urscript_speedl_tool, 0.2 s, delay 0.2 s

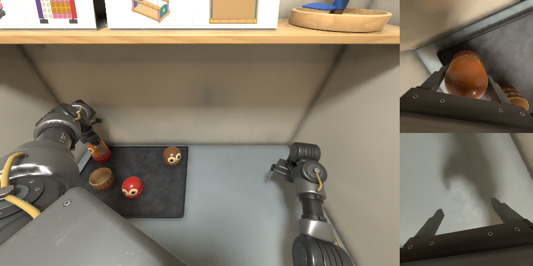R 371 636 355, 0 100 0, 88 0 -48, 110. L -573 654 579, 0 100 0, 82 0 -57, 87. Base. Head 29 43. Camera 738, 0 68 73, 100 0 0

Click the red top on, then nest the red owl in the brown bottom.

speedl(in_tool([0.000, 0.000, 0.000, 0.00, 0.00, 0.00]), a=5) # right
rq_move(0) # right
speedl(in_tool([-0.004, 0.014, -0.111, 0.01, 0.02, 0.00]), a=5) # left
rq_move(21) # left
set_base([0.000, 0.000, 0.00])
set_head([0.00, 0.00])
